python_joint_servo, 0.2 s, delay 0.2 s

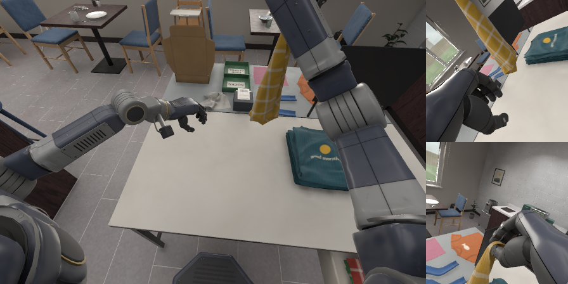R joints 1 92 -45 55 -11 -99 76, 714 -173 1433, 58 -21 -79, 41 -76 50, 0, tips 16 45 122, 22 57 125, 4 54 124, -13 51 121, -28 53 109. L joints 57 71 -86 104 74 -43 -3, 526 100 1137, 21 -23 -95, -65 69 -31, 30, tips 15 -24 124, 22 -69 125, 4 -69 125, -12 -70 121, -28 -72 110. Torso joints 730. Base. Head 5 52. Camera 110 8 1584, 61 5 -79, 9 -100 0
right.servo_j([0.024, 1.608, -0.784, 0.962, -0.187, -1.720, 1.331])
right.gripper.move(0.000)
right.move_thumb(0.016, 0.045, 0.122)
right.move_index(0.022, 0.057, 0.125)
right.move_middle(0.004, 0.054, 0.124)
right.move_ring(-0.013, 0.051, 0.121)
right.move_little(-0.028, 0.053, 0.109)
left.servo_j([0.988, 1.234, -1.494, 1.807, 1.297, -0.755, -0.048])
left.gripper.move(0.030)
left.move_thumb(0.015, -0.024, 0.124)
left.move_index(0.022, -0.069, 0.125)
left.move_middle(0.004, -0.069, 0.125)
left.move_ring(-0.012, -0.070, 0.121)
left.move_little(-0.028, -0.072, 0.110)
torso.move(0.730)
base.move(0.000, 0.000, 0.000)
head.move(0.087, 0.907)

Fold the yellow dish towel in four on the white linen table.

right.servo_j([0.027, 1.600, -0.846, 0.991, -0.204, -1.710, 1.232])
right.move_thumb(0.018, 0.058, 0.116)
right.move_index(0.020, 0.046, 0.121)
right.move_middle(0.004, 0.050, 0.122)
right.move_little(-0.027, 0.054, 0.109)
left.move_little(-0.028, -0.073, 0.109)
